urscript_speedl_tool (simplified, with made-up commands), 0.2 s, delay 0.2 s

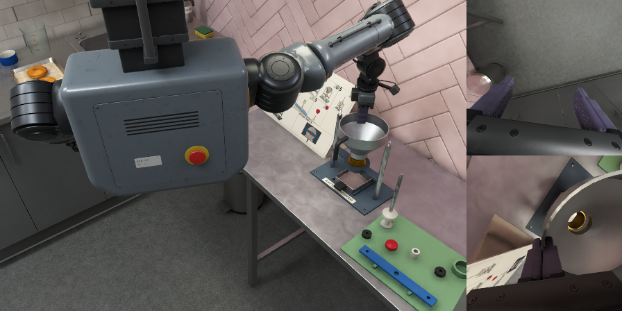R 413 922 1231, 1 100 -2, -16 -2 -99, 6. L -467 927 1326, 0 100 0, -99 0 -17, 94. Base. Camera 1159, -2 66 75, 100 3 0

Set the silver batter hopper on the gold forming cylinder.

right: speedl(in_tool([0.005, 0.002, 0.018, 0.03, -0.04, 0.05]), a=5)
right: rq_move(254)
left: speedl(in_tool([0.000, 0.000, 0.000, 0.00, 0.00, 0.00]), a=5)
left: rq_move(0)
set_base([0.000, 0.000, 0.00])
